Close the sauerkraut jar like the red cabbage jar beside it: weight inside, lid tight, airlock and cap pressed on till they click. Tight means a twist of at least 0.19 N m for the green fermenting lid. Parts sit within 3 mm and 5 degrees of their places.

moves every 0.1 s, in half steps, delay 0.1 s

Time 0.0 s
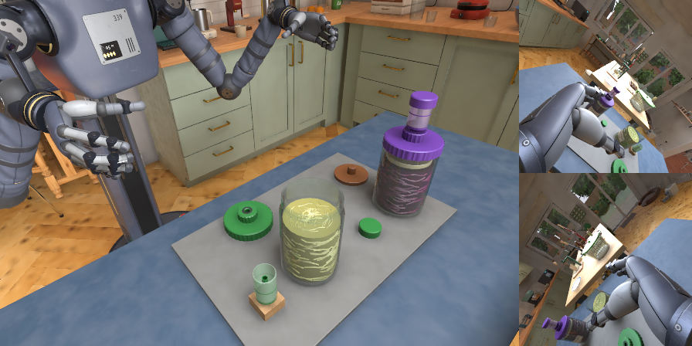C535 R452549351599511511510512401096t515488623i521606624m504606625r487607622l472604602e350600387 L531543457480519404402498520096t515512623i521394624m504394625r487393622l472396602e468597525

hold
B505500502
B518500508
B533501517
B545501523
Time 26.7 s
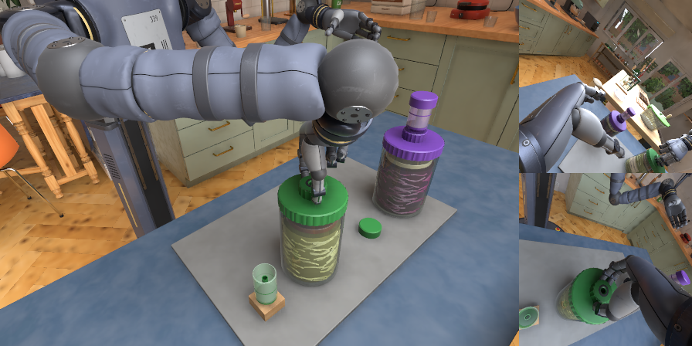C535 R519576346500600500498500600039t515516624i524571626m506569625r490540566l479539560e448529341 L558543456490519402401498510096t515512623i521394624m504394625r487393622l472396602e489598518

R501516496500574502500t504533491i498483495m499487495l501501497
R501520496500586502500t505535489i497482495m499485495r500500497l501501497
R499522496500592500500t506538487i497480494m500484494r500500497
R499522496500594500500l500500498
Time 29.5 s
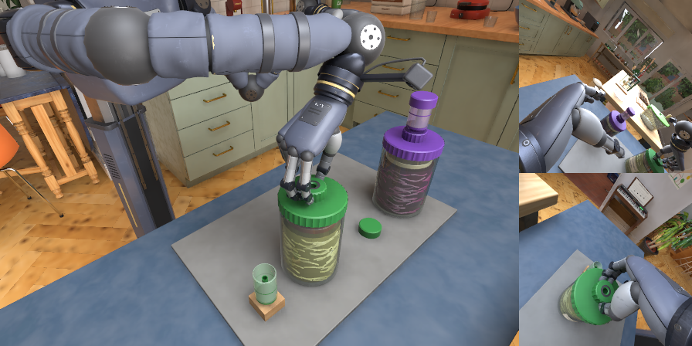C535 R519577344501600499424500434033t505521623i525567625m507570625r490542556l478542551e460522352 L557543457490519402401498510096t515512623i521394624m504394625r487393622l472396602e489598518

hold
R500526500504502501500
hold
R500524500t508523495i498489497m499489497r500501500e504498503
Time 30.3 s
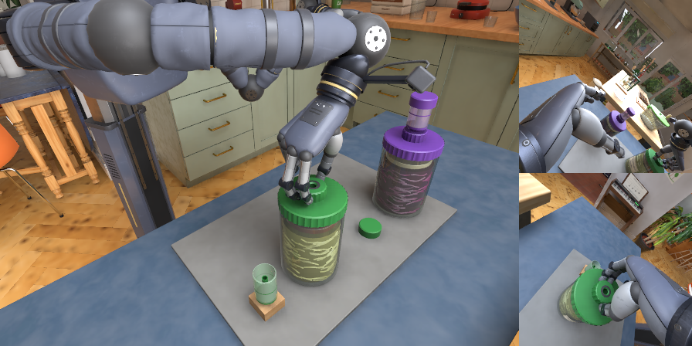C535 R518577344500600500422500438035t503519623i525567625m507570625r490542556l478542551e460520353 L557543456490519402401498510096t515512623i521394624m504394625r487393622l472396602e489598518

R500466502t503495500i500508500m500506500r500500501l500499501e499460506
R494448499497496495500t507488501i499515501m500514501r500499502l500500503e487450494
R483446494491486491500t508487501i499517500m500515500r500499506l500498505e469442477
R466456485486478488500t507491501i499512500r500499504l500499503e447432462
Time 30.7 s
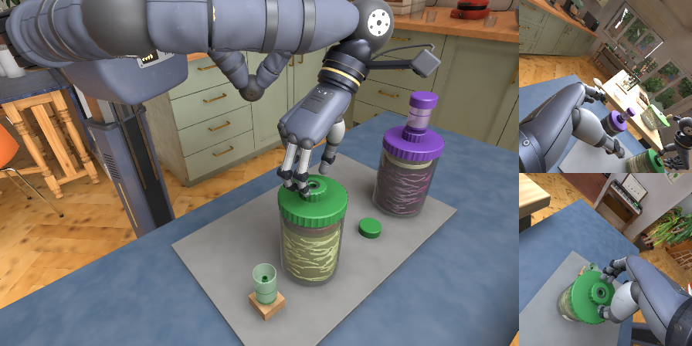C535 R518571344501600499422500437050t506513623i525577625m507578625r490541557l478541552e459513353 L558543456490519402401498510096t515512623i521394624m504394625r487393622l472396602e489597518

R445478474482470483500t505497501m499504500r500500503l501498504e422430449
R428494466481466479500r500500502e400446435
R417514462481462475500r500500502l501499503e383480425
R415532460482458471500r500500502e372510421
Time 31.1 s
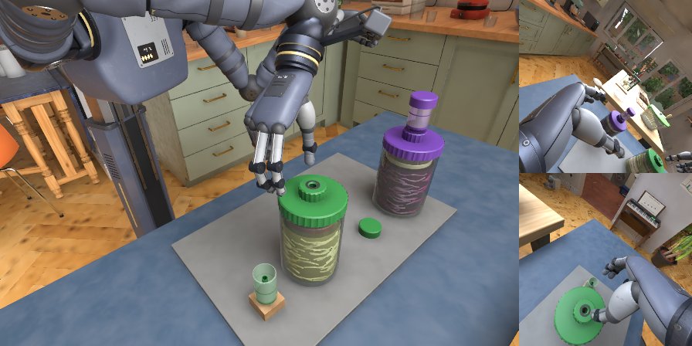C535 R508565338515598488437500422069t514504625i524588625m506589625r490540562l478539557e443499342 L558543456490519402401498510096t515512623i521394624m504394625r487393622l472396602e489597518

R417554460482456469500r500500502e365538426
R420570464485454466500r500500502l500500501e352576433
R430582468487452464500e338610445
R438586467489454462500r500500501e329616468
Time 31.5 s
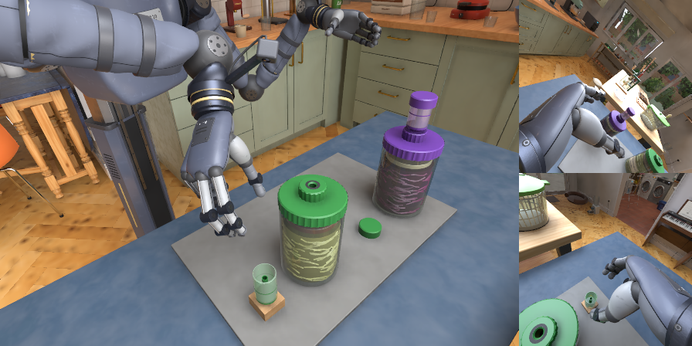C535 R492575330542589485466501406069t514504625i524588625m506589625r490540565l479539559e413508326 L558543456490519402401498510096t515512623i521394624m504394625r487393622l472396602e489597518

R456580470493458465500e355594494
R477572477496464469500e396566507 Le500502500
R502560486497474479500e450548509
R519544493498486488500
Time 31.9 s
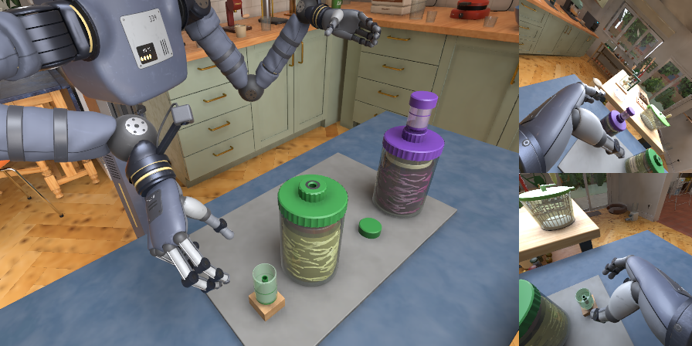C535 R483592325567574498497501400069t515504625i524588625m506589625r490540566l478539560e383528323 L557543456490519402401498510096t515512623i521394624m504394625r487393622l472396602e489598518

R519526497
hold
R502500500
hold
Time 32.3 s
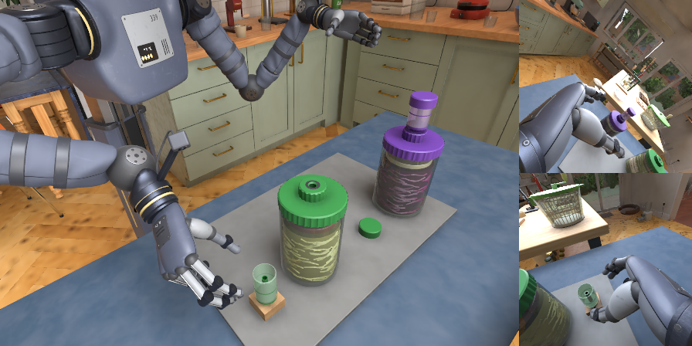C535 R486598324571571502503500400069t515504625i524588625m506589625r490540566l478539560e383531323 L558543456490519402401498510096t515512623i521394624m504394625r487393622l472396602e489597518

Ri500497500m500498500
R508510499t500503499i500494500m500495500
R520520501
R528528502t500504500i500494500m500495500e533518497
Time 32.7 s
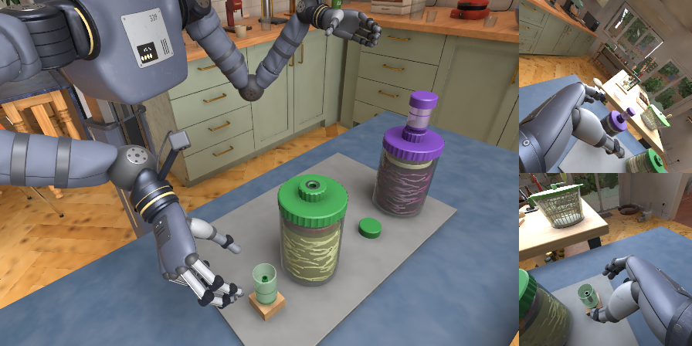C535 R486598324571571502503500400066t515505625i524586625m506587625r490540566l478539560e384532323 L558543456490519402401498510096t515512623i521394624m504394625r487393622l472396602e489597518

R530530502t500505500i500494500m500495500e535524499
R530530500t500506500m500495500
R530528500i500495500m500495500
R526526502t500505500i500495500m500495500e528522502
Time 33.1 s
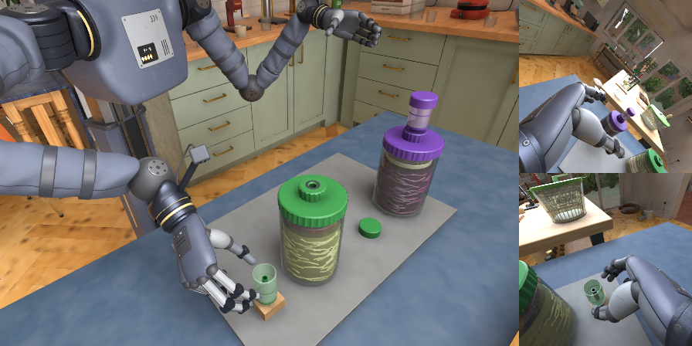C535 R493605324571571502503500400053t515511624i524578625m506580625r490540566l478539560e392536323 L558543456490519402401498510096t515512623i521394624m504394625r487393622l472396602e489598518

R520522501t500505500m500495500e520520503
R512512502i500496500m500495500e510512501
Rt500504500i500496500m500495500e502504500
R500500500t500504500i500496500m500495500
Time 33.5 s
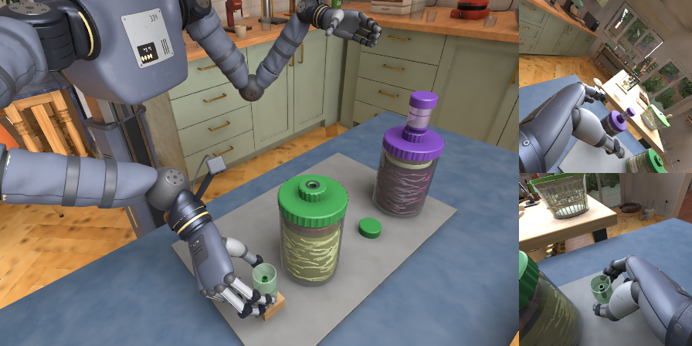C535 R497609325571571502503500400042t515517624i524573625m506574625r490540566l478539560e397540323 L558543456490519402401498510096t515512623i521394624m504394625r487393622l472396602e489597518

Rt500504500i500496500m500495500
Rt500504500i500496500m501495500
Rt500499500i500496500m501500500
Ri500496500
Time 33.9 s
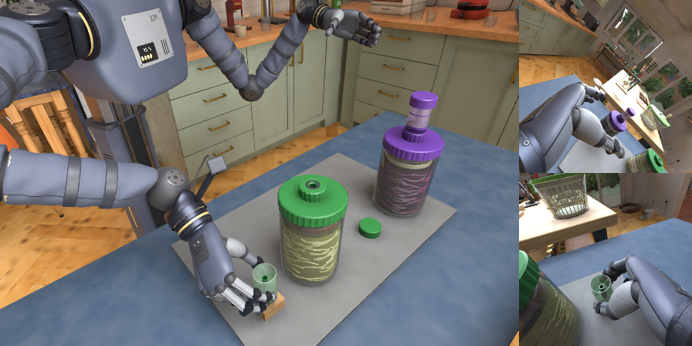C535 R497609324571571502503500400034t515519624i524568625m506569626r490540566l478539560e397540323 L558543456490519402401498510096t515512623i521394624m504394625r487393622l472396602e489597518

Rt500508499i499498500m500496499
Rt501519496i499495498m499491497r500501498l501501498
Rt502521496i499494498m499490497r500500497
Ri499492498m499490497l501500497
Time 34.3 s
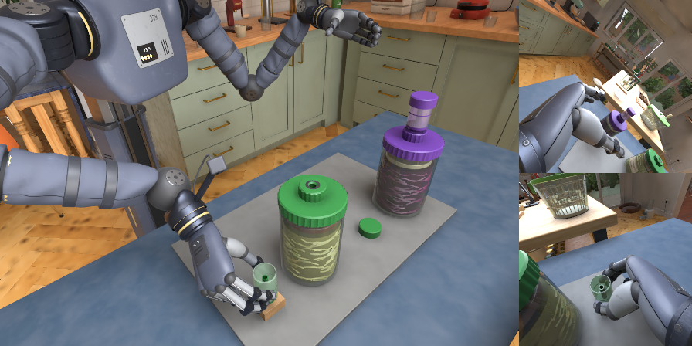C535 R497609325571571502503500400032t515520624i523567625m507568626r490540565l479539559e397540323 L558543456490519402401498510096t515512623i521394624m504394625r487393622l472396602e489597518

Rt501519496i499491498m500489497r500500497l501500497
R500482500r500500497
R500460500t501520495m500489496r500500497l500500498
R500434500500498500500r500500497l500500498
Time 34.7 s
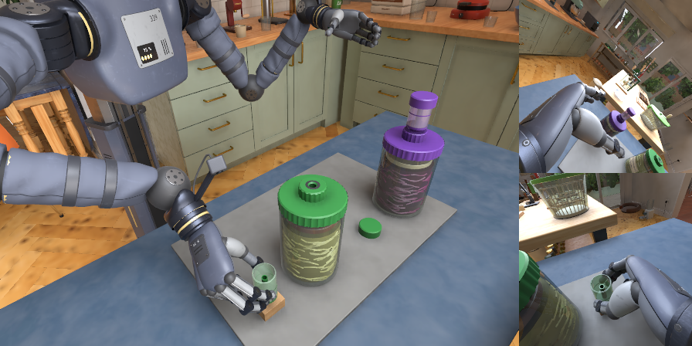C535 R497608324571571502503500400031t515521624i524567625m507568626r490540561l479540556e397539323 L558543456490519402401498510096t515512623i521394624m504394625r487393622l472396602e489597518

R500416502500494500500t501521495l500500498
R503406505500492500500i499490498m499488496r500501497l500501498
R507402507500490500500t501522494i499490497l500501498e478462499
R513402510500490500500
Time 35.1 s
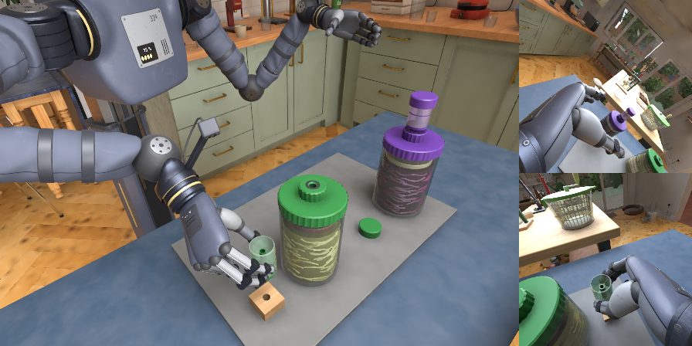C535 R498591325570571504506500400031t515521624i524566625m506568626r490540558l479540553e391534322 L558543456490519402401498510096t515512623i521394624m504394625r487393622l472396602e489597518

R514402512500490500500t501523494m500488495r499501499l500501499
R523408521500490500500l500501499
R534416533500490500500r500501499
R548430545502490500500r500502499e547472499 Le500500498
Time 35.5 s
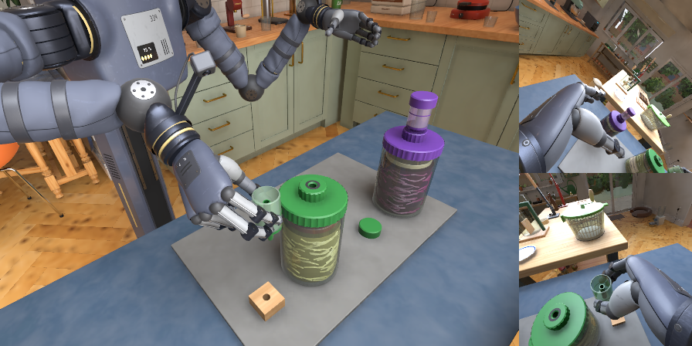C535 R501570328570571509514500401031t515521624i524566625m507568625r490541557l478541552e389527322 L558543456490519402401498510096t515512623i521394624m504394625r487393622l472396602e489597518

R557444553500490500500t501524493i498490497e561474499
R559462555500490500500e564482501
R553478552500492498500t501525493i498489497m499487495e564486505
R537496536500494498500t501526493
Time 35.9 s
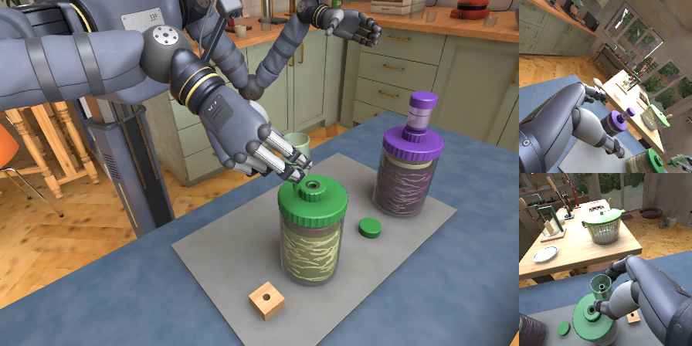C535 R512558339569571515521500402031t515521624i523566625m507568625r490543556l478542551e401522322 L558543456490519402401498510096t515512623i521394624m504394625r487393622l472396602e489597517

R521512521
R509518509500498500500
hold
hold
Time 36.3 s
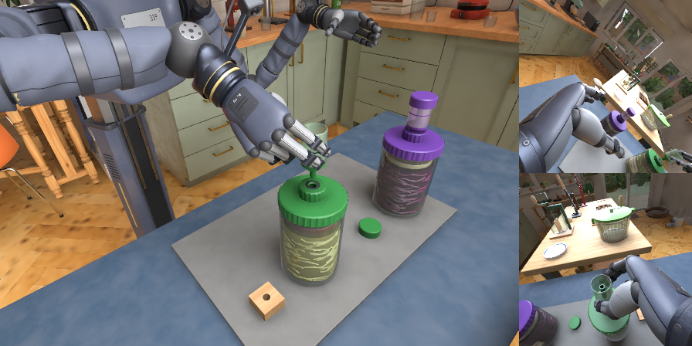C535 R518559345569571517524500403031t515521624i523566625m506568625r490543556l478542551e408522323 L558543456490519402401498510096t515512623i521394624m504394625r487393622l472396602e489597517

hold
R500508500500500502500
R500516498497500504500
R500520498497500504500
